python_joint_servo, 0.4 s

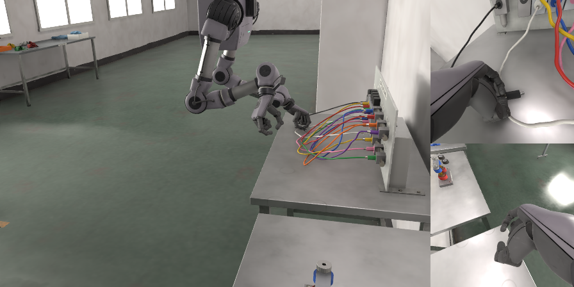R joints -23 5 136 -26 -110 138, 268 -391 217, 53 -9 -84, -64 -69 -33, 12, tips 15 28 108, 23 65 109, 5 43 74, -11 40 66, -27 38 60. L joints -28 3 99 -14 -34 60, 323 297 2, 20 -30 -93, -75 -66 5, 2, tips 16 -29 108, 21 -48 109, 5 -44 74, -11 -40 66, -27 -38 59. Torso joints 642. Base. Camera 460 -1792 710, -27 90 -35, 96 27 -4
right.servo_j([-0.393, 0.095, 2.368, -0.453, -1.919, 2.410])
right.gripper.move(0.012)
right.move_thumb(0.015, 0.028, 0.108)
right.move_index(0.023, 0.065, 0.109)
right.move_middle(0.005, 0.043, 0.074)
right.move_ring(-0.011, 0.040, 0.066)
right.move_little(-0.027, 0.038, 0.060)
left.servo_j([-0.481, 0.044, 1.725, -0.245, -0.600, 1.039])
left.gripper.move(0.002)
left.move_thumb(0.016, -0.029, 0.108)
left.move_index(0.021, -0.048, 0.109)
left.move_middle(0.005, -0.044, 0.074)
left.move_ring(-0.011, -0.040, 0.066)
left.move_little(-0.027, -0.038, 0.059)
torso.move(0.642)
base.move(0.000, 0.000, 0.000)

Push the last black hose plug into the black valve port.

left.servo_j([-0.534, 0.036, 1.891, -0.334, -0.742, 1.188])
left.gripper.move(0.000)
left.move_thumb(0.017, -0.043, 0.103)
left.move_index(0.020, -0.037, 0.100)
left.move_middle(0.005, -0.044, 0.069)
left.move_ring(-0.011, -0.040, 0.061)
left.move_little(-0.027, -0.038, 0.055)
